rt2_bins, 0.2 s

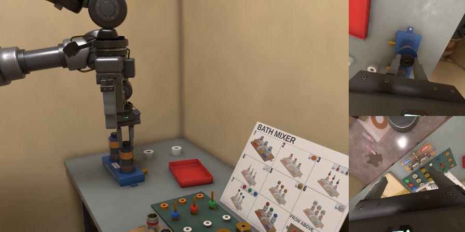R 524 -50 427, 0 0 -100, 0 100 0, 110. L 472 536 152, 0 0 -100, -92 -40 0, 32. Base. Camera 630 -770 623, 2 96 -27, 100 -3 -2

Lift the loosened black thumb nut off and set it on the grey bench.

0 128 128 128 128 128 128 0 128 128 128 128 128 209 193 128 128 128
